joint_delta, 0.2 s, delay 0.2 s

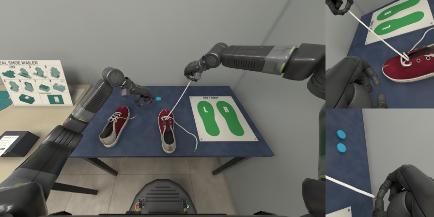R joints 114 33 -120 80 91 -37 -3, 648 -172 228, 26 -24 -93, 67 74 0, 0, tips 17 39 107, 19 51 109, 7 45 65, -10 42 58, -21 41 52. L joints 55 28 -38 93 71 -84 -17, 509 94 159, -8 -4 -100, -46 89 0, 6, tips 18 -32 107, 18 -62 108, 6 -44 74, -10 -40 66, -21 -39 59. Torso joints 275. Base. Head 0 46. Camera 101 0 602, 65 0 -76, 0 -100 0

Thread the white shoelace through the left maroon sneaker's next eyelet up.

R494500515472526488459500t501505497i501495497m500500500r500500500l500500500 L500500500500500500500499t500500500i500500500m500500500r500500500l500500500 B500500500
